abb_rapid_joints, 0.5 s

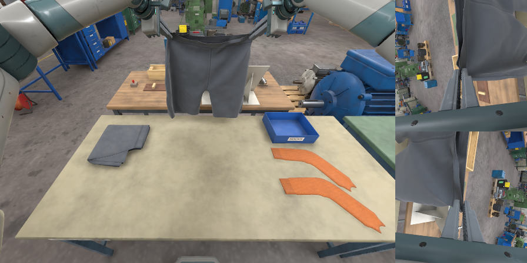R joints 106 36 -87 70 80 -55 -58, 906 -240 541, 76 24 -60, 62 0 78, 8. L joints 106 26 -88 70 75 -55 -48, 910 123 541, 76 -26 -60, -62 1 -79, 4. Torso joints 788. Base. Head 0 45. Camera 140 -1 716, 71 0 -71, 0 -100 0
T_ROB_R: MoveAbsJ [105.7,36.1,-86.9,70.5,80.4,-55.1,-57.6], vmax, fine, tool0;
T_ROB_R: g_MoveTo 8.1;
T_ROB_L: MoveAbsJ [106.1,26.3,-88.1,69.7,75.4,-55.3,-47.9], vmax, fine, tool0;
T_ROB_L: g_MoveTo 4.3;
Set_torso [788.4];
Set_base [0.0,0.0,0.0];
Set_head [-0.1,44.6];

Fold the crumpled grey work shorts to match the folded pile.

T_ROB_R: MoveAbsJ [105.7,36.2,-86.9,70.6,80.3,-55.1,-57.5], vmax, fine, tool0;
T_ROB_R: g_MoveTo 7.2;
T_ROB_L: MoveAbsJ [106.1,26.3,-88.1,69.8,75.3,-55.3,-47.7], vmax, fine, tool0;
T_ROB_L: g_MoveTo 6.6;
Set_base [0.0,-0.1,0.0];
